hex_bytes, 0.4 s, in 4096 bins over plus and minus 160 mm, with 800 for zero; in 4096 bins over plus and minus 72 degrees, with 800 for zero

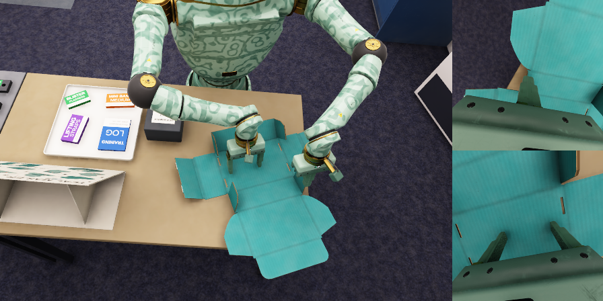R 125 968 452, 8 96 -26, -96 0 -27, 90. L 306 901 373, 7 97 -22, -96 1 -26, 0. Base. Camera 1745, 6 88 46, 100 -6 0

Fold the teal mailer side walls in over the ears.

8008008008008008002E763480372F7FF83B7FAFFF800800800
